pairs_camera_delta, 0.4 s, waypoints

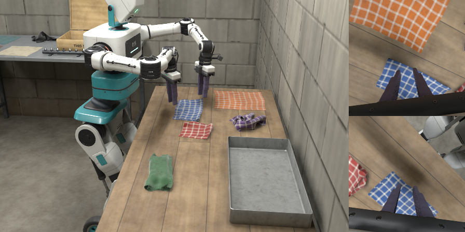R -8 -77 2135, 7 90 44, -47 -36 81, 36. L 151 -118 2229, -5 92 39, 47 37 -80, 37. Base. Camera 876, 0 -91 -41

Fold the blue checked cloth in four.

R: position x=+18 y=-5 z=+46 rotation rx=+0.9 ry=+25.9 rz=+7.5 | L: position x=-10 y=+31 z=-36 rotation rx=-0.3 ry=+24.7 rz=+10.8 | base forward=+0 left=+0 turn_left=+0.0
